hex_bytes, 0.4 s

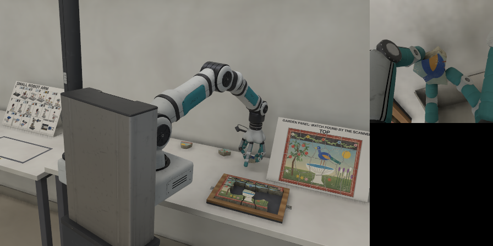R 359 680 1481, 0 100 0, 99 0 -12, 41, tips 0 -27 147, 103 -34 138, 17 22 146, -18 25 147, -102 -33 138. Base. Camera 746, 2 33 94, 100 -5 0

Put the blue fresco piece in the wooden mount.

66F7AA76F7F9806384D718008147F77AB81F82E7F37F27F48047ED80285581C82C800800800
